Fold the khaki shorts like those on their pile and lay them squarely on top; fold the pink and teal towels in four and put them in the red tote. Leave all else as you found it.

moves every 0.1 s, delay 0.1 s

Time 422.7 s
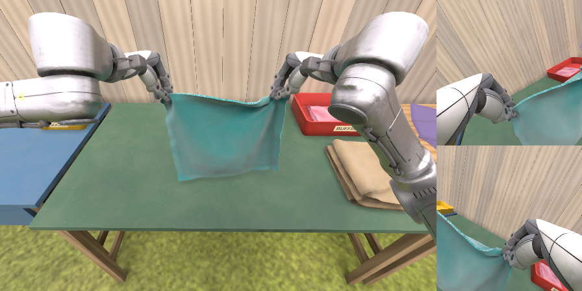C543 R540563363473593526492471595000t519550632i526557635m507561636r489553632e612590309 L471563365528593525489529405000t517457635i523443636m509445637r488449631e370542301 E500543

Rt502523488 Lt505463482
Rt502523488 Lt505463482
Rt502523488 Lt505463482
Rt502523488 Lt505463482
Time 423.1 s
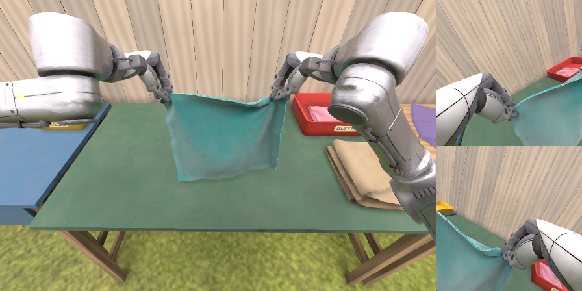C543 R540563363473593526492471595000t519550632i526557635m507561636r489553632e612590309 L471563365528593525489529405000t517457635i523443636m509445637r488449631e370542301 E500543

R501502498t502523488 L500500498t505463482
R501505497499500500500t502523488 L499502497499500500500t505463482
R502508497t502523488 L499503496t505463482
R502511496498500500500t502523488 L499504496498500500500t505463482
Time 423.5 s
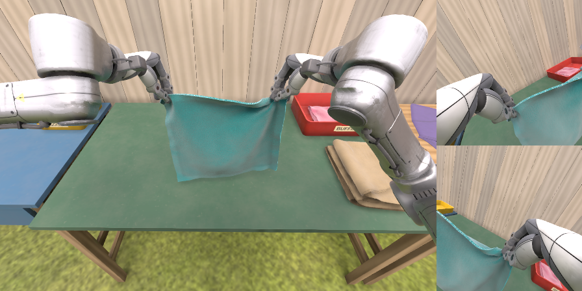C543 R540565363473593525492472596000t519550632i526557635m507561636r489553632e612592308 L470564364528593524489528405000t517457635i523443636m509445637r488449631e369542300 E500543

R502513496497500500500t502523488 L498505496498500501500t505463482
R502514496t502523488 L498505496498500501500t505463482
R503515496498500499500t502523488 L498506495498500500500t505463482
R503515495497500499500t502523488 L498506495498500500500t505463482
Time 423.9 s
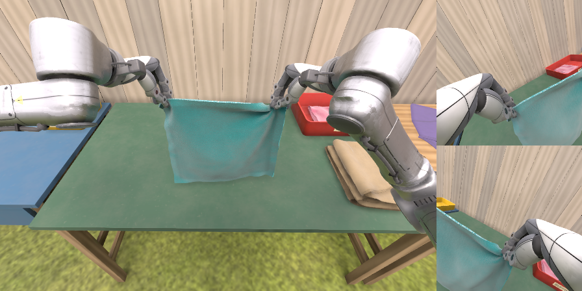C543 R541571361473594522492475596000t519550632i526557635m507561636r489553632e613595305 L470566363528594521489525404000t517457635i523443636m509445637r488449631e369542300 E500543

R502515495497500500500t502523488 L498506495498500501500t505463482
R502514496498500500500t502523488 L498505495497500501500t505463482
R502513496498500500500t502523488 L498505495t505463482
R502510497498500500500t502523488 L499504496498500500500t505463482
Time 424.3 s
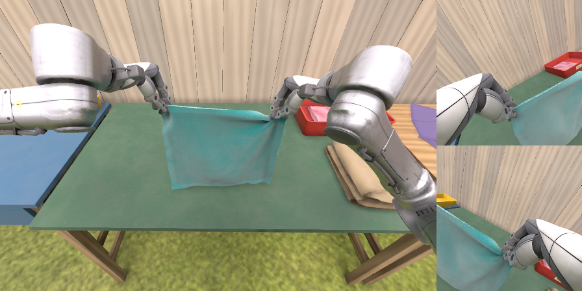C543 R542578360473595519492479597000t519550632i526557635m507561636r489553632e615599302 L469569361527595518488521403000t517457635i523443636m509445637r488449631e368543299 E500543

R501507497t502523488 L499503497t505463482
R501504498499500499500t502523488 L499501498t505463482
R501502498t502523488 L500500498t505463482
Rt502523488 Lt505463482
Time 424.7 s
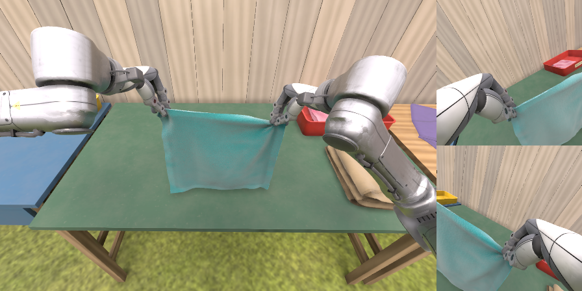C543 R542580359474595517491480598000t519550632i526557635m507561636r489553632e615600301 L468570361527595516488520403000t517457635i523443636m509445637r488449631e368543299 E500543

Rt502523488 Lt505463482
Rt502523488 Lt505463482
Rt502523488 Lt505463482
Rt502523488 Lt505463482
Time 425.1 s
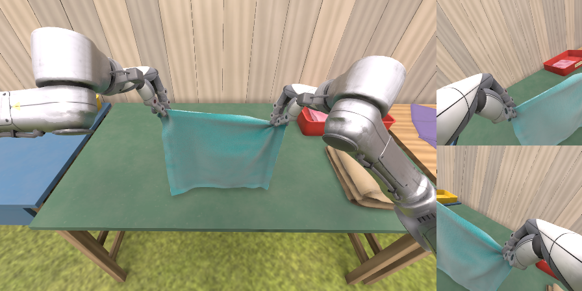C543 R542580359474595517491480598000t519550632i526557635m507561636r489553632e615600301 L468570361527595516488520403000t517457635i523443636m509445637r488449631e368543299 E500543

Rt502523488 Lt505463482
Rt502523488 Lt505463482
Rt502523488 Lt505463482
Rt502523488 Lt505463482
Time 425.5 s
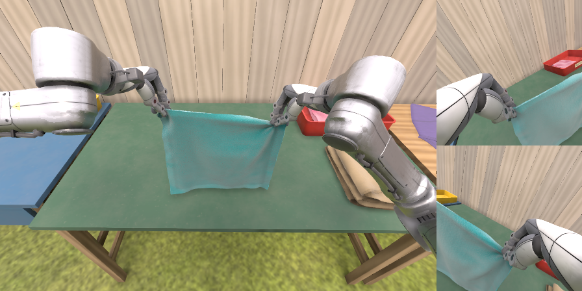C543 R542580359474595517491480598000t519550632i526557635m507561636r489553632e615600301 L468570361527595516488520403000t517457635i523443636m509445637r488449631e368543299 E500543

Rt502523488 Lt505463482
Rt502523488 Lt505463482
Rt502523488 Lt505463482
Rt502523488 Lt505463482
Rt502523488 Lt505463482
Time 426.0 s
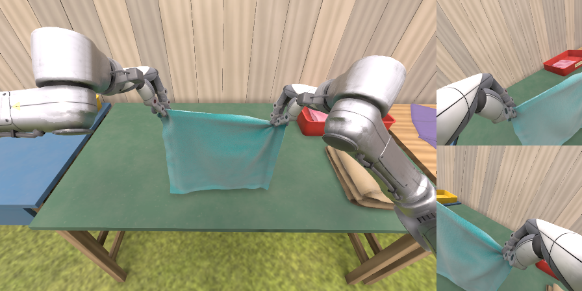C543 R542580359474595517491480598000t519550632i526557635m507561636r489553632e615600301 L468570361527595516488520403000t517457635i523443636m509445637r488449631e368543299 E500543

Rt502523488 Lt505463482
Rt502523488 Lt505463482
Rt502523488 Lt505463482
Rt502523488 Lt505463482
Rt502523488 Lt505463482
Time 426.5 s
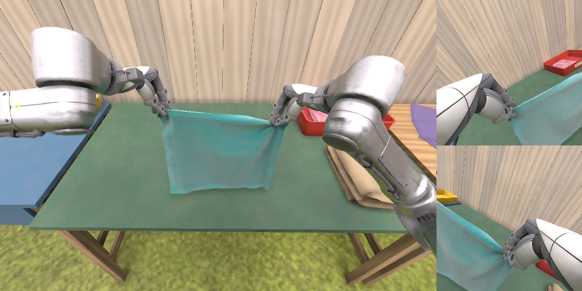C543 R542580359474595517491480598000t519550632i526557635m507561636r489553632e615600301 L468570361527595516488520403000t517457635i523443636m509445637r488449631e368543299 E500543

Rt502523488 Lt505463482
Rt502523488 Lt505463482
R501503501499500500500t502523488 L500503500499499500500t505463482
R501508503497500500500t502523488 L500508502497499500500t505463482
R500514506495500500500t502523488 L500514506495500501500t505463482
R500519510494500500500t502523488 L500519510494500501500t505463482
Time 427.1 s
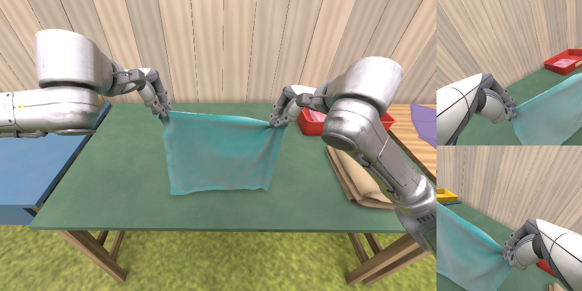C543 R542583361474596514491483598000t519550632i526557635m507561636r489553632e615601300 L468573361527595514489517402000t517457635i523443636m509445637r488449631e369544300 E500543

R500521514495500500500t502523488 L500521515494500501500t505463482
R500521518496500500500t502523488 L500522520496500500500t505463482
R501520521497500500500t502523488 L500521525497500500500t505463482
R501518523497500499500t502523488 L500520527497500500500t505463482
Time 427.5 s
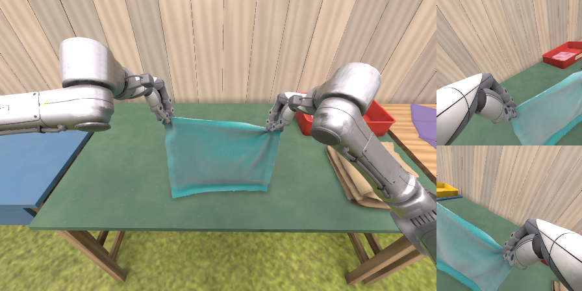C543 R542593368474596506491491599000t519550632i526557635m507561636r489553632e613603300 L468584370526597505489508401000t517457635i523443636m509445637r488449631e372549304 E500543

R501517524497501499500t502523488 L500519528497500501500t505463482e513509514
R500517524497501500500t502523488 L500520528497499501500t505463482e512508512
R500517523498500500500t502523488 L500519528498499500500t505463482
R501517523498500500500t502523488 L500520527498500500500t505463482
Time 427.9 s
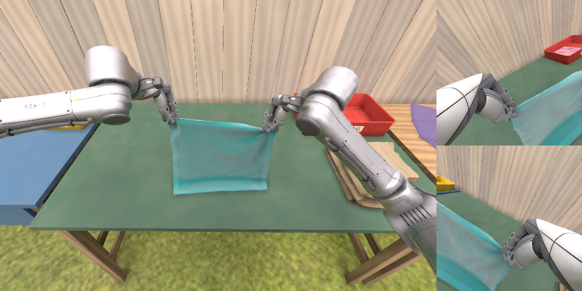C543 R542600377475597502492496600000t519550632i526557635m507561636r489553632e610604301 L468592381525597501489504401000t517457635i523443636m509445637r488449631e377554309 E500543

R500517523498500500500t502523488 L500520527498500500500t505463482
R500517523497500500500t502523488 L500520527498500500500t505463482
R501517523497500499500t502523488 L500520527498499501500t505463482
R500517523498500499500t502523488 L500519527497499501500t505463482
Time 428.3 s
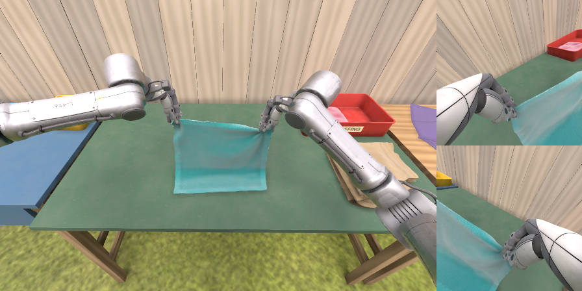C543 R543608387475597497491501600000t519550632i526557635m507561636r489553632e606603304 L469601392525597497489499401000t517457635i523443636m509446637r488449631e383558314 E500543

R500517523498500500500t502523488 L500519527497500500500t505463482
R501517523498501500500t502523488 L500519527498500500500t505463482
R500516524498501500500t502523488 L500520527499500500500t505463482
R500517523t502523488 L500520526499500500500t505463482
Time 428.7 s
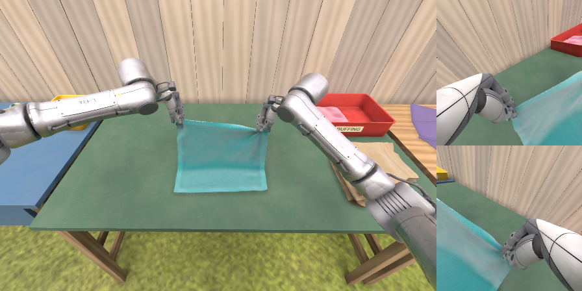C543 R543617399475597492491506599000t519550632i526557635m507561636r489553632e601602308 L469611405524597492489494401000t517457635i523443636m509446637r488449631e391562319 E500543

R500517523499500500500t502523488 L500520526499499501500t505463482e524507514
R500517523t502523488 L500519526499499501500t505463482
R500517523499500500500t502523488 L500518527t505463482
R501517523t502523488 L500519527499500500500t505463482
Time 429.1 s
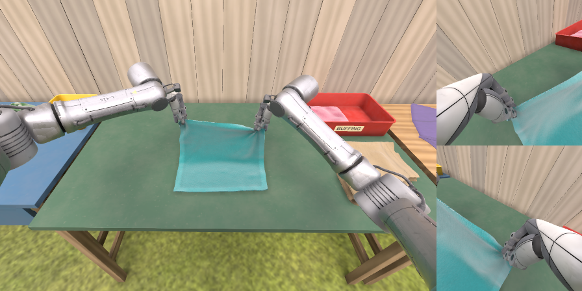C543 R543624409475596490491508599000t519550632i526557635m507561636r489553632e596600312 L469619417524597489489492401000t517457635i523443636m509446637r488449631e401564324 E500543

R500516521499501499500t502523488 L500518524t505463482
R500513518t502523488 L500516521t505463482
R500509513500500500500t502523488 L500511516500499500500t505463482
R500506509t502523488 L500507510t505463482
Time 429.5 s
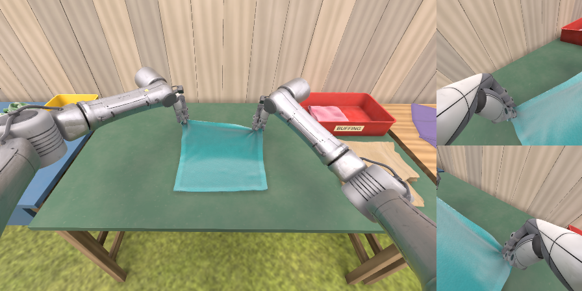C543 R543630416476596488492510599000t519550632i526557635m507561636r489553632e590597316 L469626425524596488489490401000t517457635i523443636m509446637r488449631e412567328 E500543

R500503504t502523488 L500503505t505463482
Rt502523488 Lt505463482
Rt502523488 Lt505463482
R500499499t502523488 Lt505463482
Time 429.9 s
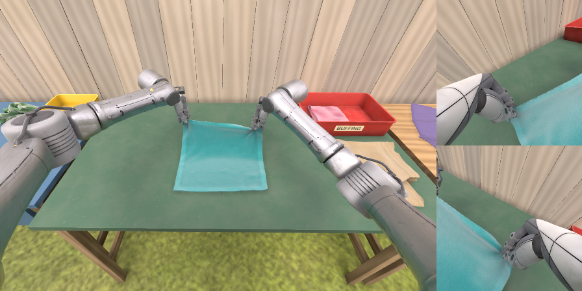C543 R543632418476596488491510599000t519550632i526557635m507561636r489553632e589597317 L469628428524596488489490401000t517457635i523443636m509446637r488449631e414568329 E500543

Rt502523488 Lt505463482
Rt502523488 Lt505463482
Rt502523488 Lt505463482
Rt502523488 Lt505463482
R500497496501500500500t502523488 L500497494501500500500t505463482
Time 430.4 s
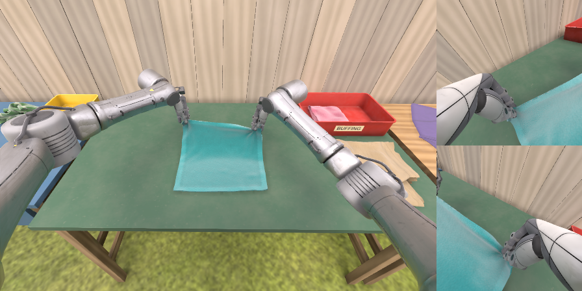C543 R543632418476596488491510599000t519550632i526557635m507561636r489553632e589597317 L469628428524596488489490401000t517457635i523443636m509446637r488449631e414568329 E500543

R500496493503500500500t502523488 L500495489503500500500t505463482
R500496488506500500500t502523488 L499492482506501500500t505463482
R500496484508500500500t502523488 L498491475508501499500t505463482e469503486
R500496480510500501500t502523488 L498492469509501499500t505463482e465506481
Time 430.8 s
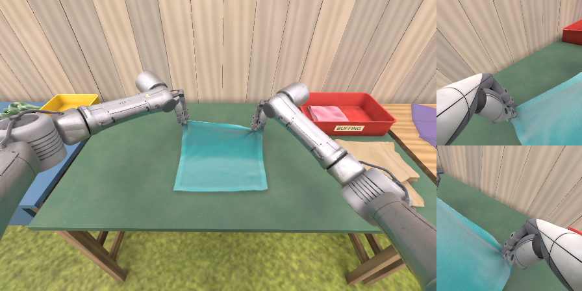C543 R543631415476597496492502600000t519550632i526557635m507561636r489553632e593602312 L468625422524597495489498401000t517457635i523443636m509446637r488449631e403569324 E500543

R500497477511500501500t502523488 L499494465511501499500t505463482e466512479
R500500475511500501500t502523488 L499498463511500498500t505463482
R500502474511500501500t502523488 L499501463511500498500t505463482
R500505474512500501500t502523488 L499505463511501498500t505463482
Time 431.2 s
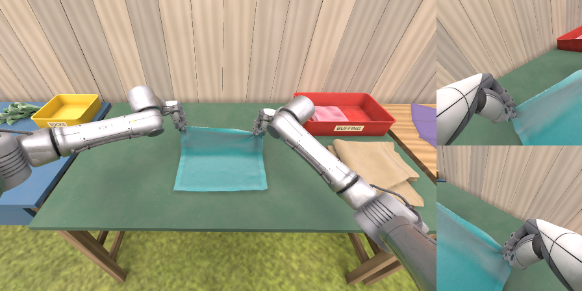C543 R543630406475596512492486599000t519550632i526557635m507561636r489553632e600612301 L468624408525596511489515402000t517457635i523443636m509446637r488449631e389575314 E500543

R500507473511500501500t502523488 L500508463511501498500t505463482
R500509473511500501500t502523488 L500510464511500498500t505463482
R500511473511500502500t502523488 L499512465511500499500t505463482
R500513474511499502500t502523488 L499514466511500499500t505463482e489532469
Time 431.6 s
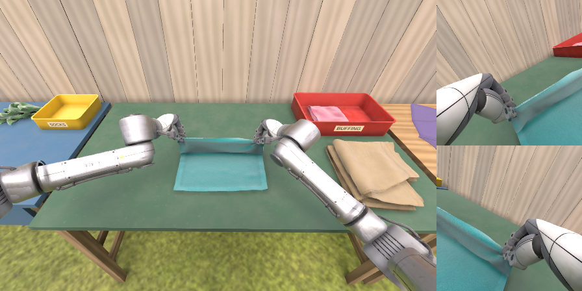C543 R542634396473592528492469595000t519550632i526557635m507561637r489553632e602624286 L468627394527592527489531406000t517457635i523443636m509446637r488449631e381589301 E500543

R500514475511499501500t502523488 L500515467511500499500t505463482
R500515477511500501500t502523488 L500518468511501498500t505463482
R500517477511500501500t502523488 L499522469511501498500t505463482
R500519478511500501500t502523488 L499525470511500499500t505463482
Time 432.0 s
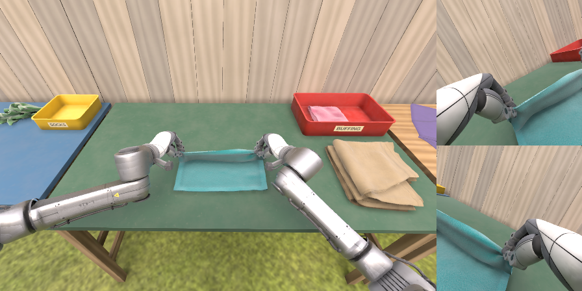C543 R542641386472585544492452588000t519550632i526557635m507561637r489553632e601634270 L468635380530585543489548413000t517457635i523443636m509445637r488449631e378604287 E500543

R501519478511500501500t502523488 L499526471511500499500t505463482e506539458
R501519479511500501500t502523488 L499526473510500499500t505463482
R500520480510500501500t502523488 L500527475509500499500t505463482
R500519482508500501500t502523488 L500526478508500499500t505463482
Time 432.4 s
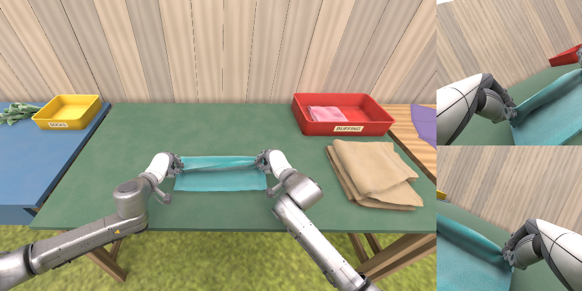C543 R542647379471578555493441580000t519550632i526557635m507561637r489553632e594642253 L467644371531579553490559420000t517457635i523443636m509445637r488449631e381619269 E500543

R501517485507500501500t502523488 L500524481508500499500t505463482
R500513489505500501500t502523488 L500519485506500499500t505463482e515522469
R500509492504500500500t502523488 L499515489504500499500t505463482
R500504495t502523488 L499508495502500500500t505463482
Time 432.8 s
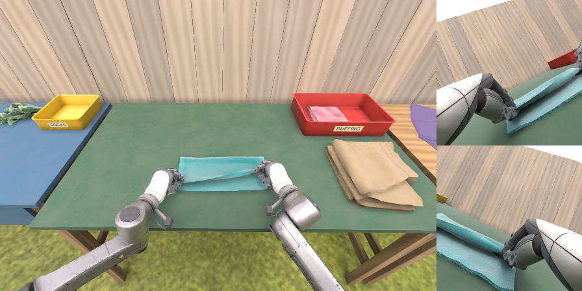C543 R542653374470573561493434575000t519550632i526557635m507561637r489553632e587645244 L467653365532573560491566425000t517457635i523443636m509445637r488449631e387629255 E500543

R501502498t502523488 L500503498t505463482
Rt502523488 Lt505463482
Rt502523488 Lt505463482
Rt502523488 Lt505463482
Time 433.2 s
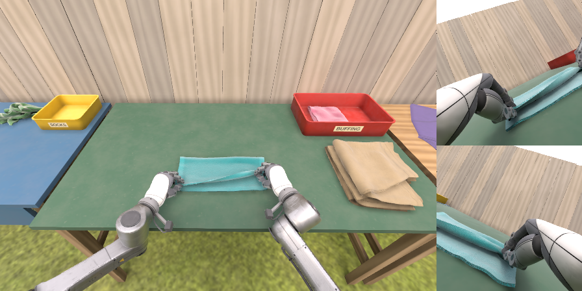C543 R542654374470573561493434575000t519550632i526557635m507561637r489553632e587646243 L467653365532573560491566425000t517457635i523443636m509445637r488449631e387630254 E500543

Rt502523488 Lt505463482
Rt502523488 Lt505463482
R500499500t502523488 Lt505463482
Rt502523488 Lt505463482
Rt502523488 Lt505463482
R501499499t502523488 Lt505463482
Rt502523488 Lt505463482
Rt502521489i496485493m499488494r499501500 Lt505463482
R500499499501501501500t499506496i498495497m500496496r499508501 Lt505463482
